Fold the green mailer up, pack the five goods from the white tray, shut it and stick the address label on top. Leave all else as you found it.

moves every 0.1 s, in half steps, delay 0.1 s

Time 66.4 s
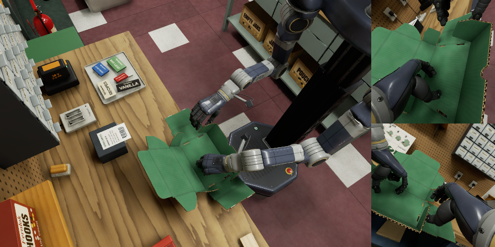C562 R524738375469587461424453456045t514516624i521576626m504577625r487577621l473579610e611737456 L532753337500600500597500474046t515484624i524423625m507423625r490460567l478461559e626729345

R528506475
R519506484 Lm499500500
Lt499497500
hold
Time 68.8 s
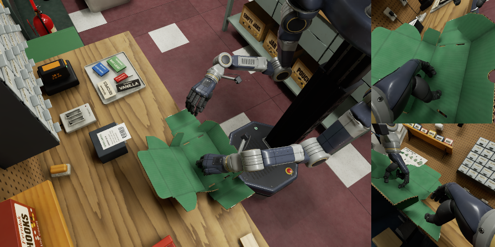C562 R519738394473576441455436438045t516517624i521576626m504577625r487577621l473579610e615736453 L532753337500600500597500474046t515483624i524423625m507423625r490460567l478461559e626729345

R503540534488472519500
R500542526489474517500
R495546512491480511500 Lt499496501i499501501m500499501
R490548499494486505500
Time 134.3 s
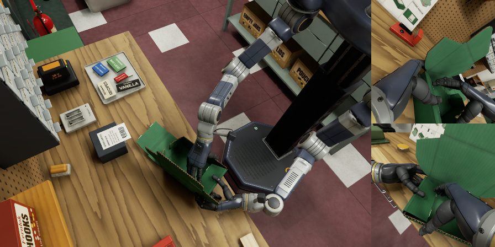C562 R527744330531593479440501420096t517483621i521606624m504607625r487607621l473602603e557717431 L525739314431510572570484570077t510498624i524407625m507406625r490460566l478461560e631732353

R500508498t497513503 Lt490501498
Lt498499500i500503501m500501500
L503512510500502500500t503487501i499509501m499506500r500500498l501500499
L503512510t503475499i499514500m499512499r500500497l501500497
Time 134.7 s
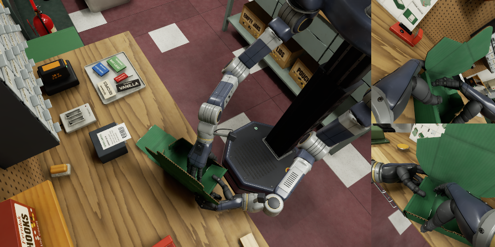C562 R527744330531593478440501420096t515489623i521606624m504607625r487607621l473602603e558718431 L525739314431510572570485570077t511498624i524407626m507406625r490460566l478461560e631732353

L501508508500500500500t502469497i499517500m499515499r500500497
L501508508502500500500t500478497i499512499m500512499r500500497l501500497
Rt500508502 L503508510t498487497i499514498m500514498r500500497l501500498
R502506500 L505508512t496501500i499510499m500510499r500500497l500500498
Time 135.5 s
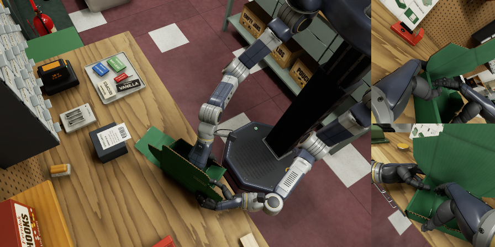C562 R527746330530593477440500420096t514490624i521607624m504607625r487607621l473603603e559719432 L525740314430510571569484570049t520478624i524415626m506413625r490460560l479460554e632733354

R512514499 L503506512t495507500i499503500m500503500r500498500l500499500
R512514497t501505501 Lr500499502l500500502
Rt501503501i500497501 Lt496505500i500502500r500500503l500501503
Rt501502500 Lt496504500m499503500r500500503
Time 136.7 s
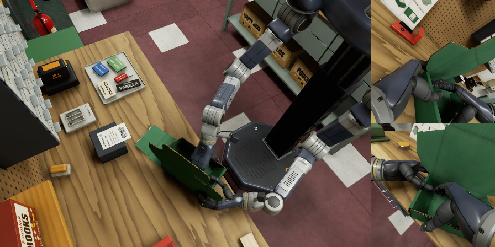C562 R530748330530593477439500421096t516490623i521605624m504607625r487607621l473603603e561721433 L526740315431510572570483570060t519488625i524414626m507412625r491460564l479461558e632733354

Ri500495501
Rt500501500 Lr499500501
R502500500i500499500
Ri500498501e492496503
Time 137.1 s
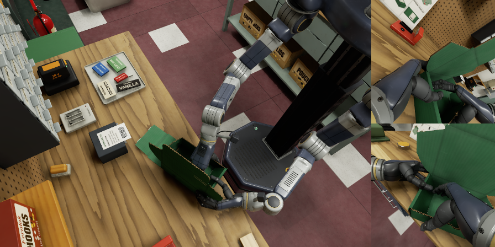C562 R530749330530593477439500421096t516491623i521599626m504607625r487607621l473603603e561721433 L526740315431510572570483570060t519488625i524415626m507412625r491460564l479461558e632733354

Lr500500501
Ri500497501
hold
hold
hold
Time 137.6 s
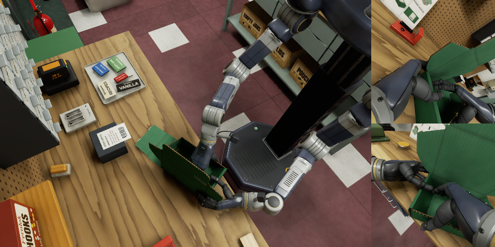C562 R530749330530593477439500421095t516492623i520598626m504607625r487607621l473603603e560720433 L526740315431510572570483570060t519488625i525415626m507412625r490460565l479461559e632733354

hold
Rt499501500
Ri501499500
hold
hold
Ri500501500
hold
hold
Rt501501500i500499500
Ri501500500
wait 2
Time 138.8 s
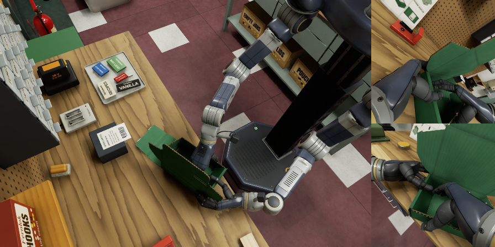C562 R530749330530593477439500421094t516493623i521598626m504607625r487607621l473603603e560720433 L526740315431510572570483570060t519488625i525415626m507412625r490460565l479461559e632733354

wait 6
Rt500501501
Ri500501500
hold
hold
Rt500502500i500501499
Rt500501500i500502499
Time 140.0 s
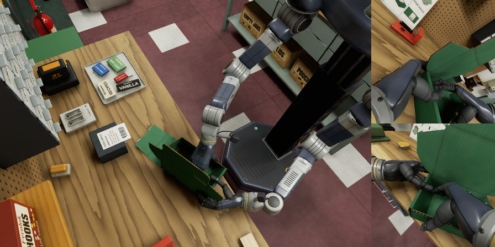C562 R530748330530593477439500421096t516491623i521599626m504607625r487607621l473603603e560720433 L526740315431510572570483570060t519488625i525415626m507412625r490460565l479461559e632733354

hold
Ri500499501
hold
Ri500499500
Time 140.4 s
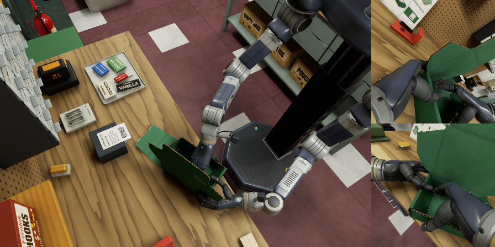C562 R530749330530593477439500421096t515491623i521600626m504607625r487607621l473603603e560720433 L526740315431510572570483570060t519488625i525415626m507412625r490460565l479461559e632733354

Ri500500499
Ri500502499
Ri501506498
Rt500502500i501508497
Ri501509497
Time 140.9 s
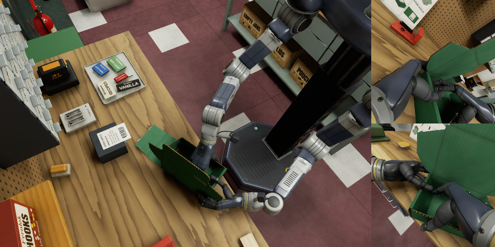C562 R530749330530593477439500421096t515491623i520598627m504607625r487607621l473603603e560720433 L526740315431510572570483570060t519488625i525415626m507412625r490460565l479461559e632733354

Ri501509497
Rt500501501i501509497
Ri501508497
Ri501507497
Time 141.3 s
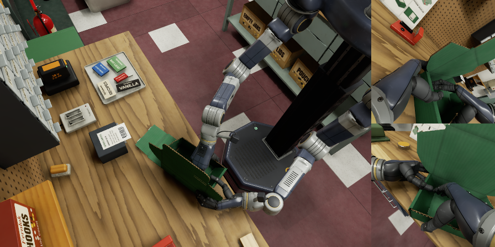C562 R530749330530593477439500421096t515491623i521605624m504607625r487607621l473603603e560720433 L526740315431510572570483570060t519488625i525415626m507412625r490460565l479461559e632733354

hold
R502502500t500502500
R508504499500498500500t500501500
R512508499i500503499
R514508499500498500500t500501500
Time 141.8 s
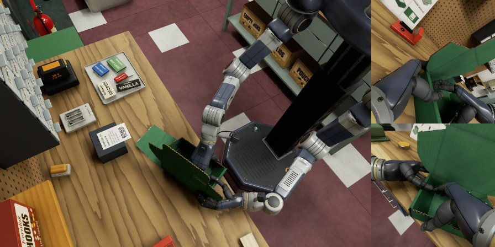C562 R530749330530593477440500420096t515491623i521607624m504607625r487607621l473603603e560720433 L526740315431510572570483570060t519488625i525415626m507412625r490460565l479461559e632733354

R514506499
R516506497i501500500
R514506497i501498501
Ri501497501
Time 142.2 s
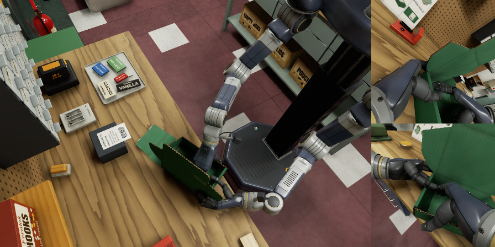C562 R533750330530593478440500420096t515492623i521610622m504607625r487607621l473603603e561721433 L526740315431510572570483570060t519488625i524415626m507412625r490460565l479461559e632733354

Ri501496502
R504502500i501496502
Rt501501500i501496502
Ri501495501
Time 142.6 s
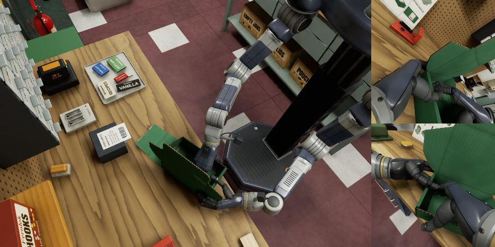C562 R534750329530593478440500420096t515491623i521609623m504607625r487607621l473603603e561721433 L526740315431510572570483570060t519489625i524415626m507412625r490460565l479461559e632733354

Ri501496501
hold
Ri501497501
hold
hold
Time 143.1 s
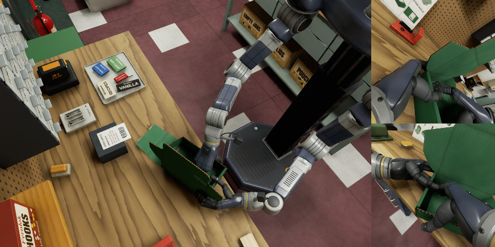C562 R534750329530593478440500420096t516492623i521604624m504607625r487607621l473603603e561721433 L526740315431510572570483570060t519489625i524415626m507412625r490460565l479461559e632733354

Ri500496501
Ri500495502
Ri500494502
Ri501496501
hold
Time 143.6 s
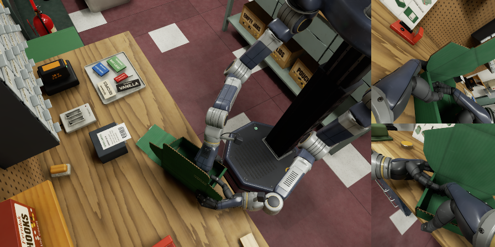C562 R534750329530593478440500420096t516492623i521600626m504607625r487607621l473603603e561721433 L526740315431510572570483570060t519489625i524415626m507412625r490460565l479461559e632733354

Ri501500500
Ri500498501
hold
Ri501500500
Ri501501499
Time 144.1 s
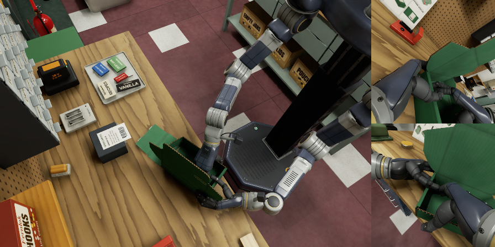C562 R534750329530593478440500420096t516492623i521599626m504607625r487607621l473603603e561721433 L526740315431510572570483570060t519489625i524415626m507412625r490460565l479461559e632733354

Ri501502499
Ri501502499
hold
Ri500501500
hold
Ri500499500
Ri500498501
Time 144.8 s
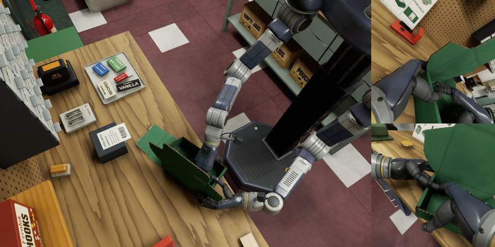C562 R534751329530593478440500420096t516492623i521600625m504607625r487607621l473603603e561721433 L526740315431510572570483570060t519489625i524415626m507412625r490460565l479461559e632733354

Ri500497501
Ri501498500
Ri501499500
hold
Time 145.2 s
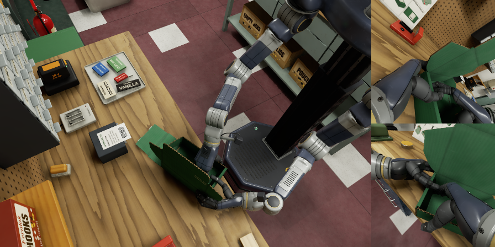C562 R534750329530593478440500420096t516492623i521599626m504607625r487607621l473603603e561721433 L526740315431510572570483570060t519489625i524415626m507412625r490460565l479461559e632733354

Ri501500500
hold
hold
Ri501499500
hold
hold
Rt499500500i501498501
Ri501497501
hold
Ri500497501
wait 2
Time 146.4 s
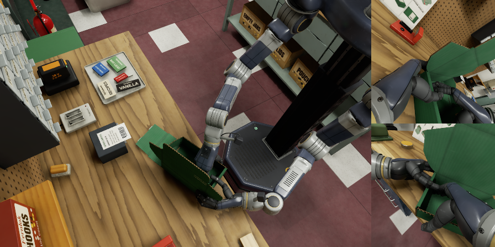C562 R534750329530593478440500420095t515492623i521597626m504607625r487607621l473603603e561721433 L526740315431510572570483570060t519489625i524415626m507412625r490460565l479461559e632733354

Rt501500500
hold
Ri501500500
Ri500501499
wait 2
Ri501501500
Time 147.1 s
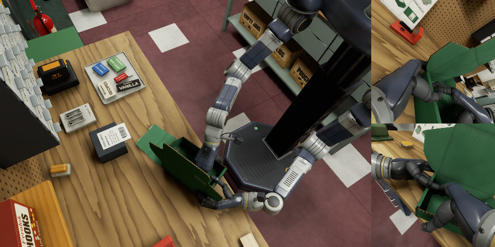C562 R534751329530593478440500420095t516492623i521598626m504607625r487607621l473603603e561722433 L526740315431510572570483570060t519489625i524415626m507412625r490460565l479461559e632733354

hold
Ri501500500
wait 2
Ri501499500
Ri501499501 L503504506500502498500
Ri501498501 L502502504505504493500
L500500502511506489500
Ri500498500 L500498500513508485500i499502500
L500496498513508485500
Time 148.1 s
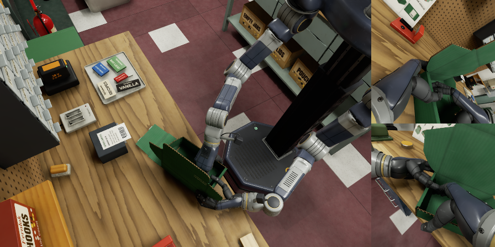C562 R534751329530593478440500420095t516492623i521597626m504607625r487607621l473603603e561722433 L526740315432510573570480568061t517489625i525415626m507412625r490460565l479461559e631733353

Rt499501500i500499500 L500498498509512489500t500505500i499497500m499501500r500500501l500500501
L502498496505518493500i500495500m499500500
L502498496504522496500
L501498494502520498500i500498500r500500501
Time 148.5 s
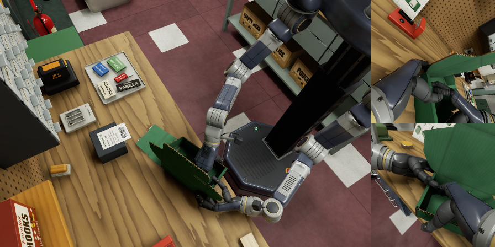C562 R534750329530593478440500420094t515492623i520596626m504607625r487607621l473603603e561722433 L526739314441510580574468559066t515493625i524413626m507411625r490460566l478461559e627730348

L504500496498516504500t500501500m499502500
L504502498493512511500
R504502500 L504504502491506515500
R506502497498500498500 L506506503491498515500m499503500
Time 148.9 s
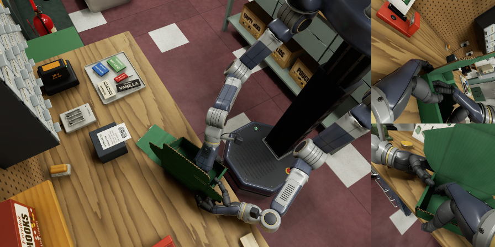C562 R534750329530593478440500420094t515492623i520596626m504607625r487607621l473603603e561722433 L526740313451510586582471550069t515494625i524411626m507410625r490460566l478461560e623727343

R508502497496500496500t501500500i501499500
R510502497497500494500
R508502497498500496500i501498501 Lr500500499
R508502497498500496500 Lt497500500m499504500
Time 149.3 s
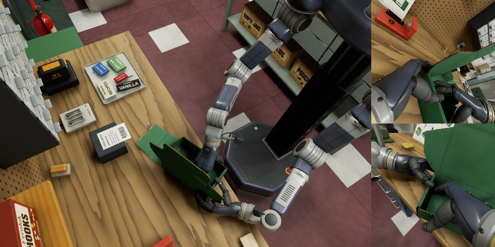C562 R535750329532592476440500420094t515492623i520596626m504607625r487607621l473603603e562722433 L527740313449510586583479552069t517495625i524411626m506410625r490460566l478461560e623727344

R508502497498500496500
R508502497498500496500i501498500 Lt496500499
Ri501499500
R506502499498500498500i501500500 Lt495499499r500499500
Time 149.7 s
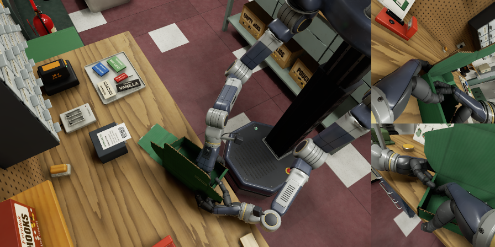C562 R536751328534590474440500420094t516492623i520596627m504607625r487607621l473603603e563722434 L527740313449510586583478552069t517496625i524411626m506411625r490460566l478461559e623727344

Ri501498501
Ri502499501 Lm500503499r500499501
R502500500i502501500 Lt495498500
Rt499500500i502503499
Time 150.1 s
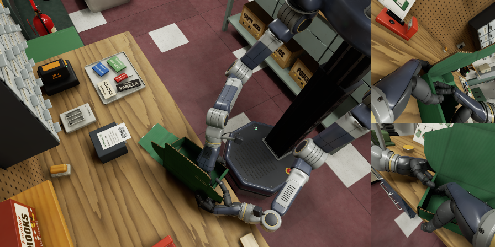C562 R536751328535590473439500420094t516492623i520596627m504607625r487607621l473603603e563723434 L527740313449510585583478552069t516496624i524411626m506412625r490459565l478461560e624727344

Ri502504498
Ri502507498 Lt495498500m500503500
Ri502509497 Lr499500501
Ri502511496 Lm501503500
Ri502511496 Lt494498500
Rt499500500i502511496
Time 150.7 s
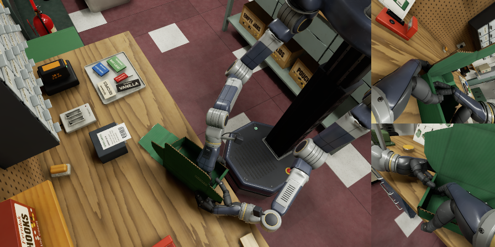C562 R536751328535590473439500420095t516492623i521598626m504607625r487607621l473603603e563723434 L527740313449510586583478552069t516495624i524411626m506411625r490460566l478461560e623727343

Ri502510496
Ri502510496
hold
Ri502508497 Lr501500500
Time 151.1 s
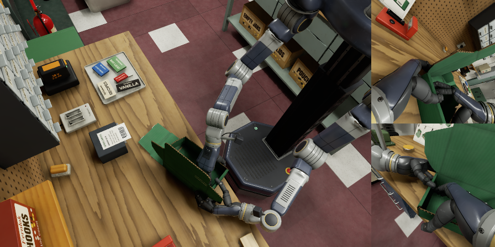C562 R536751328535590473439500420096t516492623i521605624m504607625r487607621l473603603e563723434 L527740313449510586583478552069t516495624i524411626m507411625r489460566l478461560e623727343

Lt493498500m499504501
Ri502505498
hold
Ri501500500 Lr500501500
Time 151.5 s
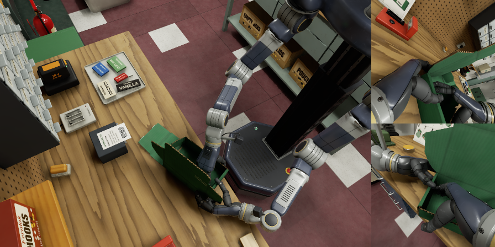C562 R536751328535590473440500420096t515492622i522611622m504607625r487607621l473603603e563723434 L527740313449510586583478552069t515495625i524411626m506411626r490460566l478461560e623727343

Ri501498500 Lt494498499m500504499
Ri501498501
Ri501497501
Ri500496501 Lr500499500
Ri500496501
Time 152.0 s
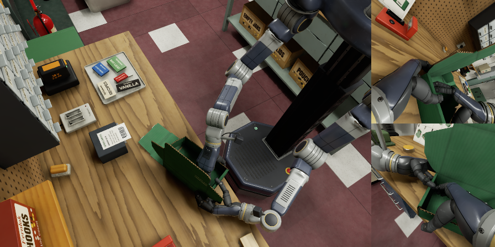C562 R536750328535590473439500420096t515492622i522609623m504607625r487607621l473603603e563723434 L527740313449510586583478552069t515495624i524411626m506412625r490460566l478461560e623727343

Ri500496501 Lr499499500
Ri501496501 Lt494497500
Ri501494502
Ri500493502
R502502500i500492503
Ri500492502
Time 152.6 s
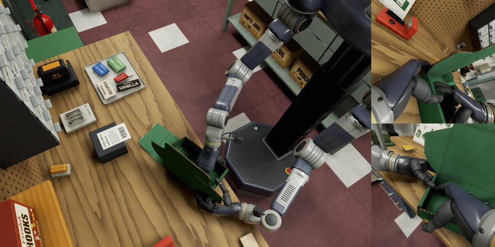C562 R536750328535590473439500421096t515492622i521603624m504607625r487607621l473603603e563723434 L527740313449510586583478552069t515495625i524411626m506412625r490460566l478461560e623727343

Ri501492502
hold
Ri501495501 Lt493497499
Ri501496501
Ri501496501
Lm501504500r501500500
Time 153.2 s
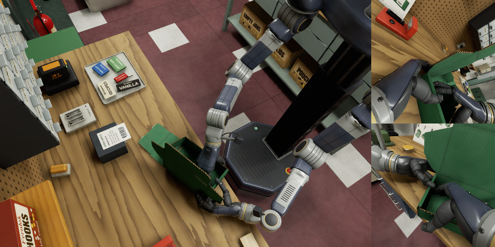C562 R536751328535590473439500421094t516492623i520595627m504607625r487607621l473603603e563723434 L527740313449510586583478552069t515495624i524411626m506412625r490460566l478461560e623727343

Ri502497501
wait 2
Ri502499500
hold
Ri502500500 Lm499503500r499500500
Ri502501500
hold
Lt493496500m500503499
Ri501501500
Ri501502499
hold
Ri502503499
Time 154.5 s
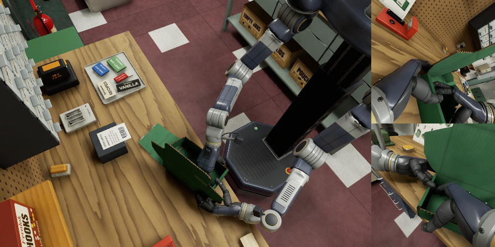C562 R536751328535590473439500421094t516492623i521595627m504607625r487607621l473603603e563723434 L527740313449510585583478552069t515495624i524411626m506412625r490460566l478461560e623727343

hold
Ri502501500 Lm500503500
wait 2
Ri501500500 Lt493497500
Lm500504501
R506500497500500500500i501499501
R510500495500502498500
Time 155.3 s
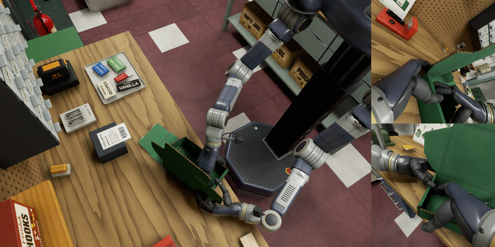C562 R536751328535590473439500421094t516492623i521596626m504607625r487607621l473603603e563723434 L527740313449510586583478552069t515495625i524411626m506411625r490460566l478461560e623727343

R511500493i501499501 Lr501500500
R511500493498500498500i502499500
R513500491498500498500i503500500
R513500491t501500500i503502499 Lt494497499m500504499
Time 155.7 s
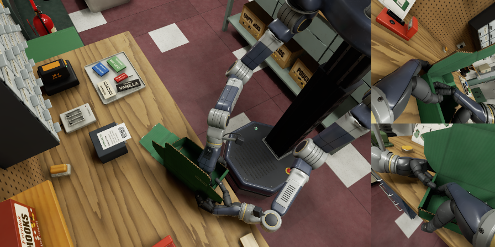C562 R537750327535589472437500422094t515492623i519595627m504607625r487607621l473603603e564723433 L527740313449510586583478552069t515495625i524411626m506412626r491460566l478461560e623727343

R512500495500500500500i503502499
Lm499503499r499500500
R506500497i503502500
hold
Ri503500500 Lm500502500
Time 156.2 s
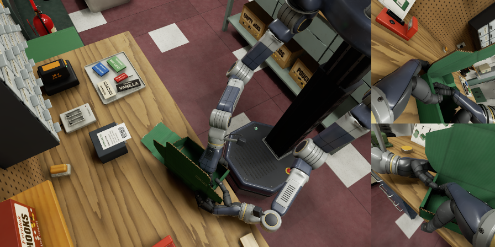C562 R538751327535589471436500423094t516492622i520596626m504607625r487607621l473603603e564723433 L527740313449510586583478552068t514494624i524411626m506412625r490460566l478461560e623727343

Ri503500500 Lt495498500
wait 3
Ri503499501 Lm500502500r500499500
Lt496498499
hold
Ri504500500
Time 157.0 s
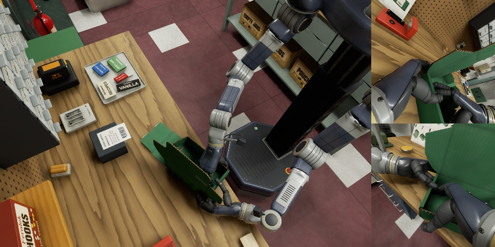C562 R538751327535589471436500423094t516492622i520595627m504607625r487607621l473603603e564723433 L527740313449510585583478552068t514494624i524411626m506412625r490459566l478461560e623727343

hold
Lt496499500r500500501
Ri503499500
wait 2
Ri503500501 Lt496499500
hold
Rt499500500
Ri504504499
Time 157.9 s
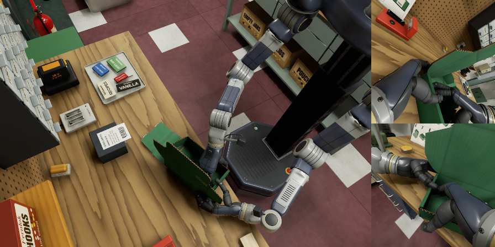C562 R538751327534589471436500423094t516492622i521595627m504607625r487607621l473603603e564723433 L527740313449510585583478552068t515494624i524411626m506412625r490460566l478461560e624727343

Ri504506498
Ri504508497
Ri504510497 Lt497499500m501501500
Ri504511496
Ri504512496
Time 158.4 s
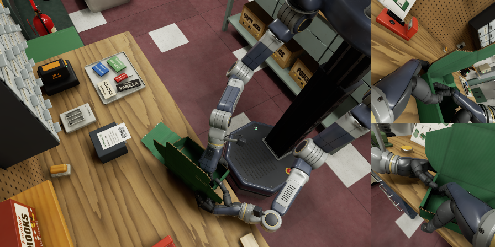C562 R538751327535589471436500423095t516491622i521597627m504607625r487607621l473603603e564723433 L527740313449510585583478552068t515494624i524411626m507411625r490460566l478461560e623727343

Ri504512495 Lm500502500
Ri504513495 Lt496500500
Ri504512495 Lm499502500
Ri504511495
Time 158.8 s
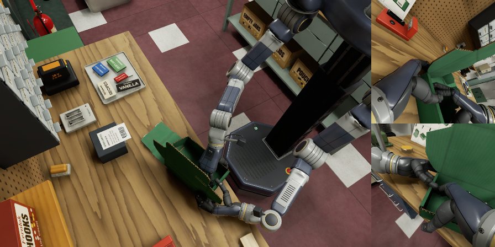C562 R538751327535589471436500423096t515492622i521604625m504607625r487607621l473603603e564723433 L527740313449510585583478552068t515494624i524411626m507411625r490460566l478461560e623727343

Lr500501500
Lm500503500
Rt501500500
hold
Ri504506497
Lm499503500r500499499
hold
Rt499500500i504505498
hold
Ri503505498 Lt497500500
Ri503504498
Ri503503499
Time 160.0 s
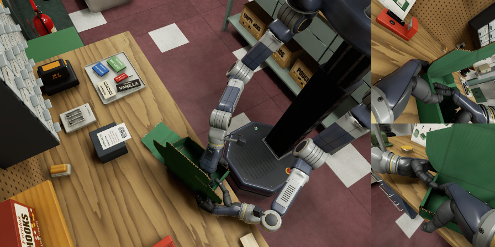C562 R538751327535589471436500423096t516491622i522608623m504607625r487607621l473603603e564723433 L527740313449510585583478552069t515495625i524411626m506412625r490460566l478461560e623727343

Ri503502499
Lr499500501
Ri503501500
R504498498
Ri502500500
Ri502499500 Lt496499499m500503500
